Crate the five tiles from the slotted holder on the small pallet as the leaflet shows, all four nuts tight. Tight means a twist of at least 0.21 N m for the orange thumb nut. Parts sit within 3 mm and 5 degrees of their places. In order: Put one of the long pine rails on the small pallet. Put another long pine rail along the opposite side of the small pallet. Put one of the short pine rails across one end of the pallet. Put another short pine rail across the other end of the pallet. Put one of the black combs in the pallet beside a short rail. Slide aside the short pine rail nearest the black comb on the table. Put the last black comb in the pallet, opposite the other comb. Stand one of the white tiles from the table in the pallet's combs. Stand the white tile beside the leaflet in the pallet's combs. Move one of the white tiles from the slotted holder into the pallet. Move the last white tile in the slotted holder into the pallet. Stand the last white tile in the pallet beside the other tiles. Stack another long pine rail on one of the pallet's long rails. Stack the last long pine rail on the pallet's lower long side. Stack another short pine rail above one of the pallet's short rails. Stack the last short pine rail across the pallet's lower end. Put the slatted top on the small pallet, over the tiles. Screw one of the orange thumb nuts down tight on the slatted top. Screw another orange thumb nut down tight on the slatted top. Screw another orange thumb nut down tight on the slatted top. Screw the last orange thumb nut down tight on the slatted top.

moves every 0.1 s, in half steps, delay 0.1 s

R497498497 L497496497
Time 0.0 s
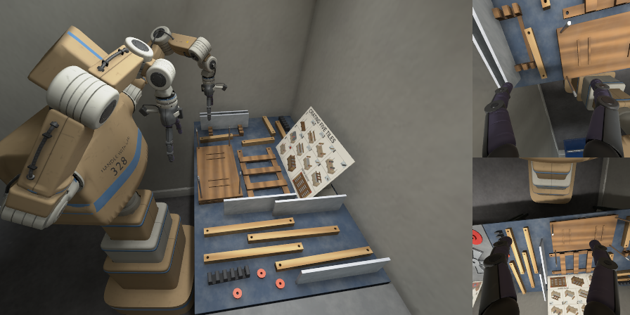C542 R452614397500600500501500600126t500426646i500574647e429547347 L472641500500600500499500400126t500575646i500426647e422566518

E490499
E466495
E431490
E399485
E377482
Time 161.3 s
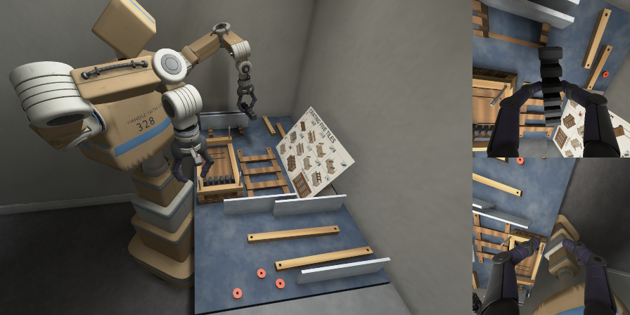C542 R473614359500600500408500461036t500473646i500526647e423542338 L519648516513599506590486541023t500520645i500480646e484567556

B499493517
B500493518
B500493518
B499492519
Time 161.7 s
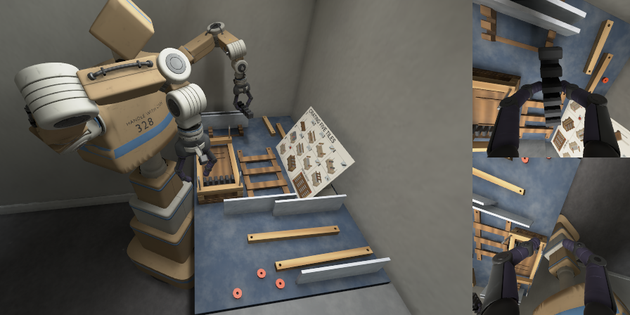C542 R476614360500600500410500456036t500473646i500526647e428542337 L514648519512599506588486545023t500520645i500480646e477567557

B499492519
B499492519
B499492519
B499492518
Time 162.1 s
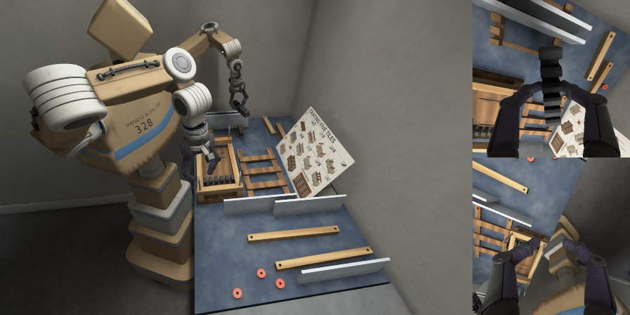C542 R479614361500600500413500451036t500473646i500526647e431542335 L508648522512599507585486550023t500520645i500480646e469567558

B499493518
B499493518
B500493517
B500493516
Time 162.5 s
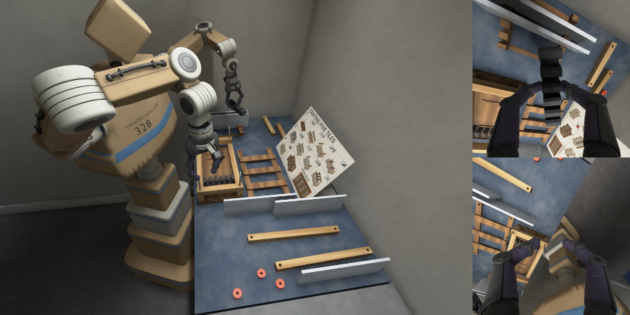C542 R481614363500600500415500447036t500473646i500526647e436542334 L502648525512599508583486554023t500520645i500480646e461567559

B499494515
B499494514
B499495513
B500495511
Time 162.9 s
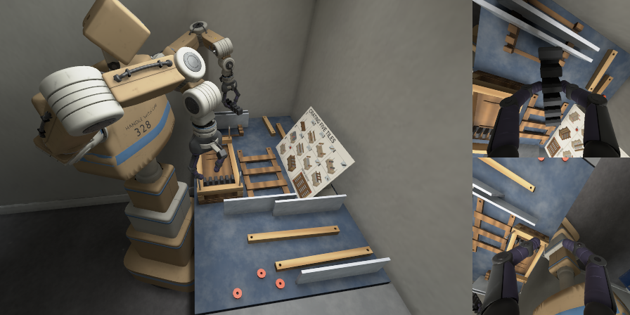C542 R483614364500600500418500443036t500473646i500526647e439542333 L498648527511599508580486558023t500520645i500480646e455567559

B500496510
B500496509
Lt500475489 B499497508
B499498506
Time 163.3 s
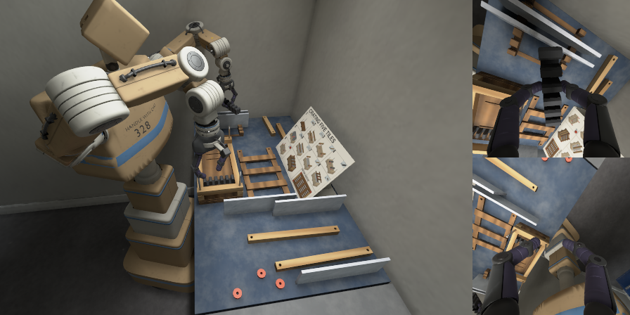C542 R485614364500600500419500441036t500473646i500526647e441542333 L495648528511599508579486560023t500520645i500480646e452567559

B500498504
hold
B500500501
hold
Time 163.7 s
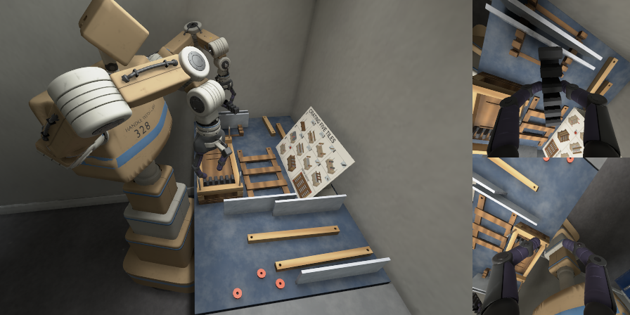C542 R485614365500600500420500440036t500473646i500526647e442542333 L493648528511599509578486561023t500520645i500480646e450567559

hold
B500500499
B502504489
B503508481
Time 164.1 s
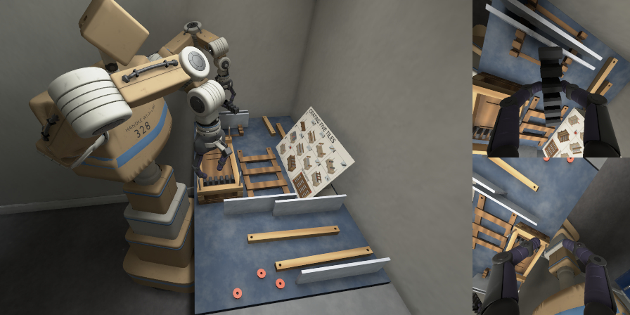C542 R485614365500600500420500440036t500473646i500526647e441542333 L493648528511599509578486561023t500520645i500480646e452567559

hold
hold
hold
hold
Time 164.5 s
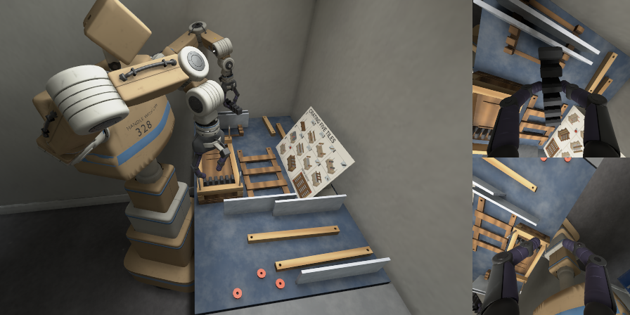C542 R485614364500600500418500443036t500473646i500526647e439542333 L498648527511599508580486558023t500520645i500480646e456567559

hold
hold
hold
hold
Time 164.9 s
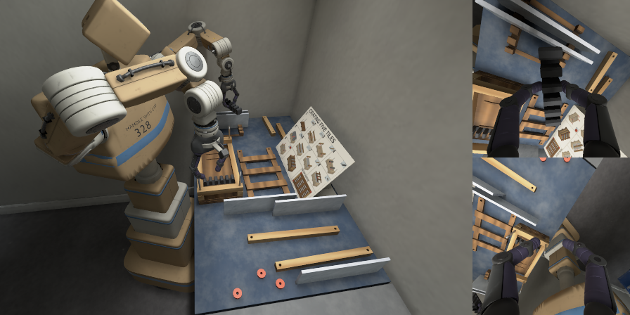C542 R484614364500600500418500443036t500473646i500526647e439542333 L498648527511599508580486558023t500520645i500480646e456567559

hold
hold
hold
hold
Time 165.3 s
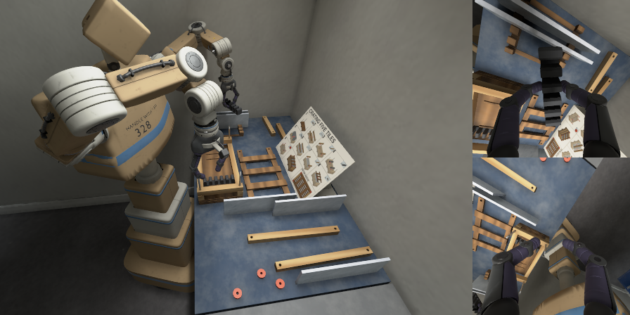C542 R484614364500600500418500443036t500473646i500526647e439542333 L498648527511599508580486558023t500520645i500480646e456567559

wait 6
L494498472500486500500
L492498443500472500500
L490498408499456502500
L486498386496444503500
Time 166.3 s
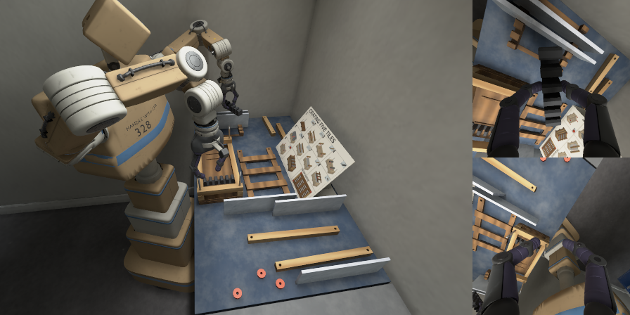C542 R484614364500600500418500443036t500473646i500526647e439542333 L497648520510599510572486568023t500520645i500480646e463562551

L478498380496438503500e569462401
L467498378496438500500e561468399
L452498382496438500500e551476400
L441498385495438502500e541484402
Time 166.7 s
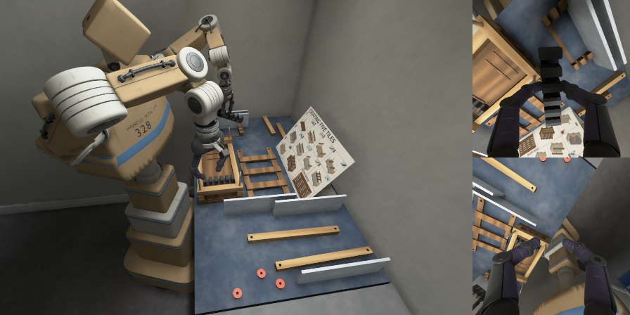C542 R484614364500600500418500443036t500473646i500526647e439541333 L492648495505599512537487592023t500520645i500480646e476555531

L433498387495440502500e534488402
L429498394495444502500e526492405
L438498412496452500500
L452498436497464501500
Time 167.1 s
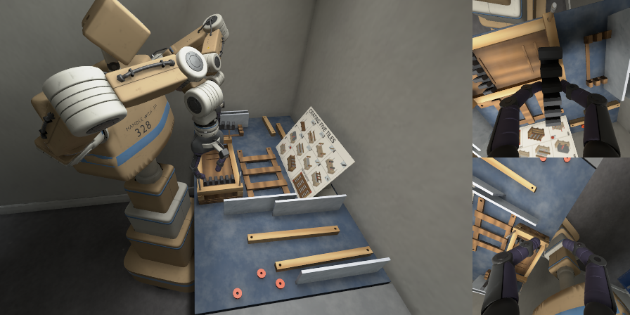C542 R484614364500600500418500443036t500473646i500526647e439542333 L479649473500599510497490599023t500520645i500480646e482553511

L473498465496480503500
L490498488
hold
hold
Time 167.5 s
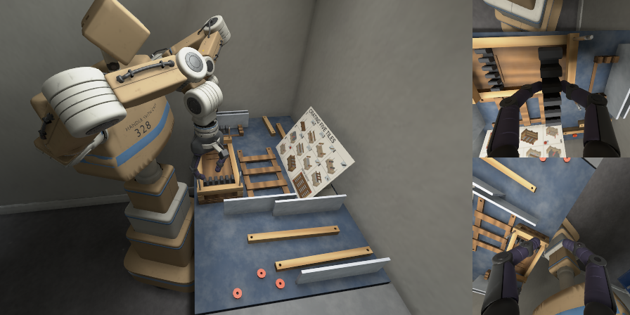C542 R484614363500600500418500443036t500473646i500526647e439542333 L474649467498600509485491598023t500520645i500480646e482553507

hold
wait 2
Lt500476489i500538478
L498498504
hold
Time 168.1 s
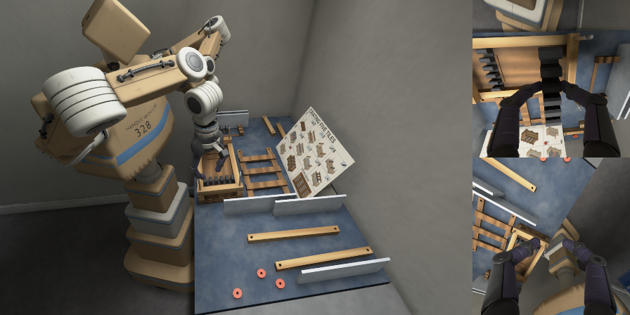C542 R484614364500600500418500443036t500473646i500526647e439542333 L475649467498600509485491598023t500520645i500480645e482553508

hold
hold
L499514502
L499530502
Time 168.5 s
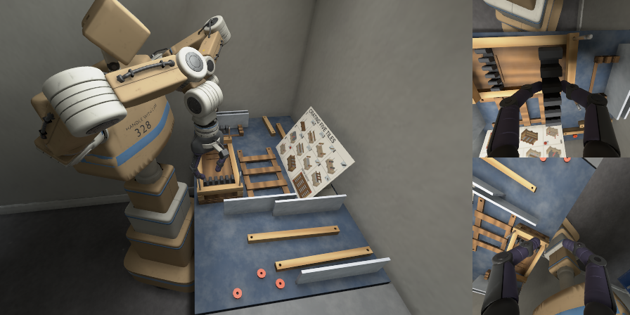C542 R484614364500600500418500443036t500473646i500526647e439542333 L475650467498600509485491598023t500520645i500480645e483554508

L499550502
L497562501501500498500
L497570501
L498570499e520552479
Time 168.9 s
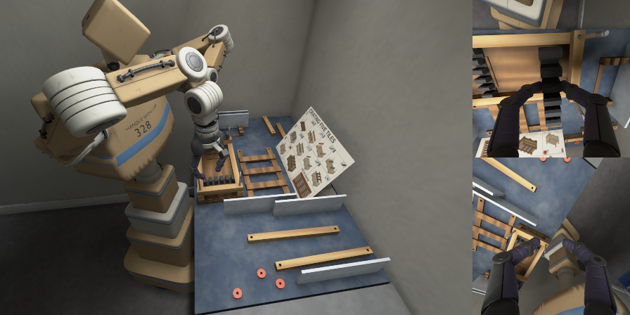C542 R484614364500600500418500443036t500473646i500526647e439542333 L475662468498600510485490598023t500520645i500480645e487563504

L497572501e518556480
L499570502e514556482
L497556501
L497538501
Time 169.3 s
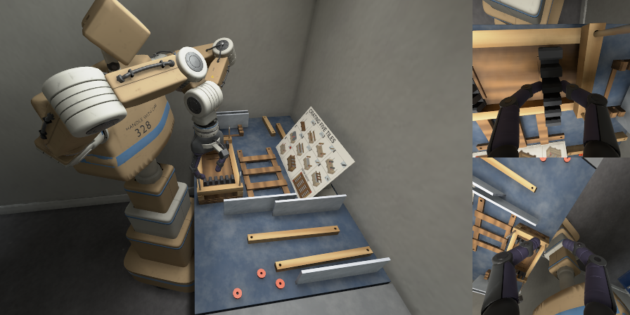C542 R484614364500600500418500443036t500473646i500526647e439542333 L475677468498600510485490598023t500520645i500480645e490574500

L499520502
L497506501
hold
hold
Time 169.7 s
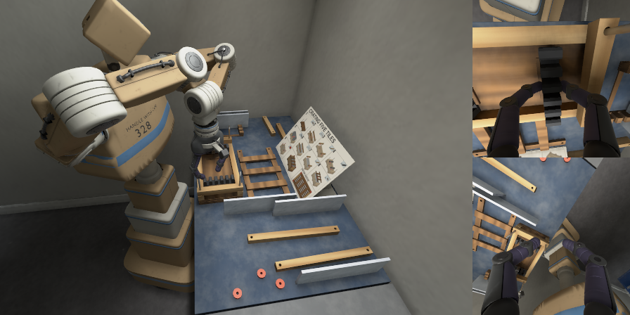C542 R484614364500600500418500443036t500473646i500526647e439542333 L475679468499600509485490598023t500520645i500480645e491576500

hold
L498500499
L496502498
L496506498501500498500
L498508499
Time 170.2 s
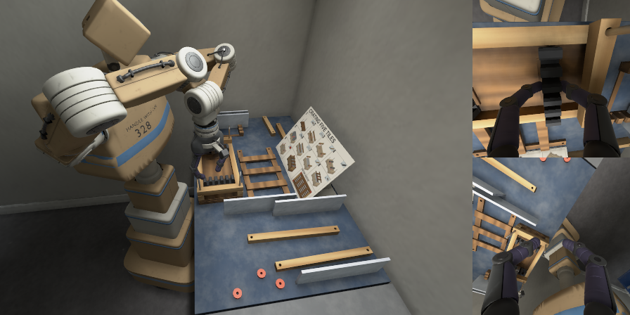C542 R484614364500600500418500443036t500473646i500526647e439542333 L475680467499600510485490598023t500520645i500480645e491577499

L497508501
L497508501
L497508501
L497508501
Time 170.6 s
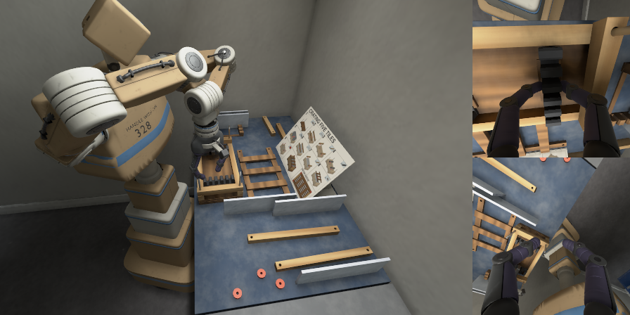C542 R484614364500600500418500443036t500473646i500526647e439542333 L475682467499600510485490598023t500520645i500480645e491579498

L497508501
L497510501
L497510501
L500508500
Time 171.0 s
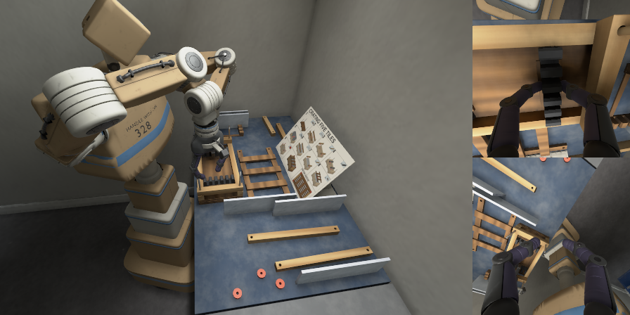C542 R484614364500600500418500443036t500473646i500526647e439542333 L475685467499600510485490598023t500520645i500480645e491581498

L498508499
L497508501
L497508501
L499508502
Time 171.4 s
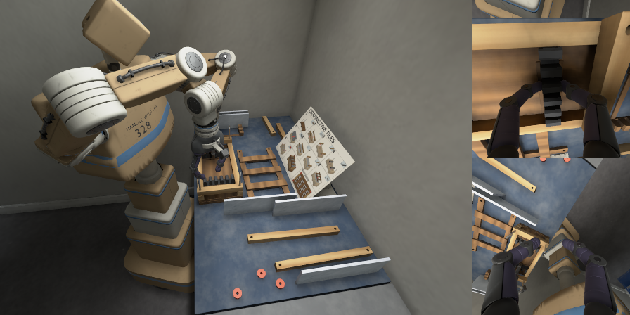C542 R484614363500600500418500443036t500473646i500526647e439542333 L475687467499600510485490598023t500520645i500480645e492583498

L497506501
L497498501
hold
hold
hold
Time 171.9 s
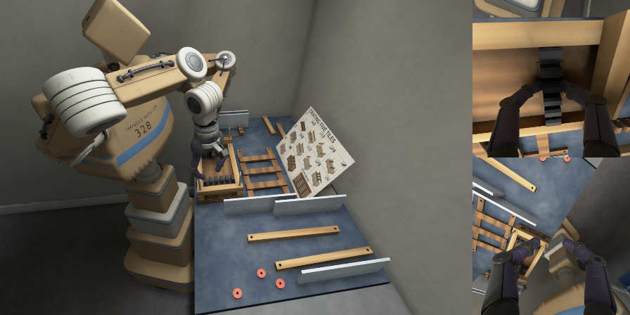C542 R484614363500600500418500443036t500473646i500526647e439542333 L475688467499600510485490598024t500521645i500480645e492584498

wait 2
Lt500477490i500537479
Lt500488496i500519492
Lt500501500i500500501
Lt500502500i500498500
Lt500504500i500497500
Lt500502500
hold
Li500498500
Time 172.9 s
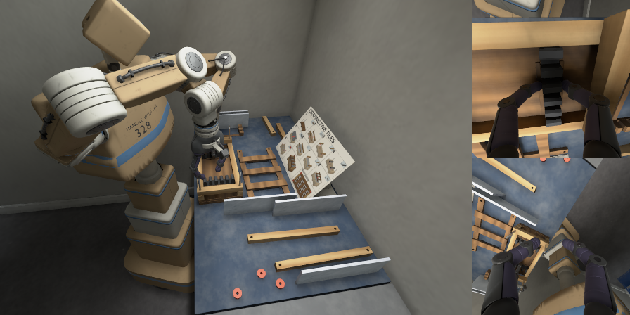C542 R484614364500600500418500443036t500473646i500526647e439542333 L475688467499600510485490598032t500525645i500476645e492584498

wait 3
E491500
E469500
E436500
E402500
E374500
